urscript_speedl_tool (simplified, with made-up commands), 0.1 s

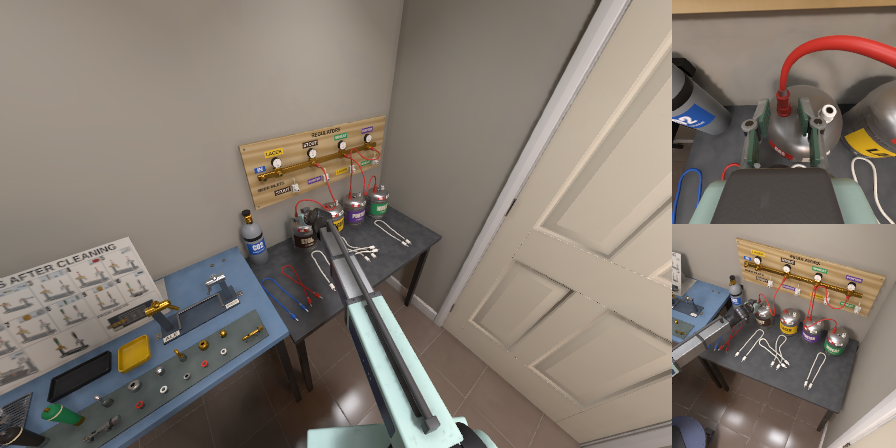R -184 654 882, -54 49 68, 78 -1 62, 36. Head -4 38. Camera 865, 0 62 79, 100 0 0

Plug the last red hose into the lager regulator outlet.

speedl(in_tool([-0.105, -0.004, -0.151, -0.07, -0.11, 0.39]), a=5)
rq_move(158)
set_head([0.00, 0.00])
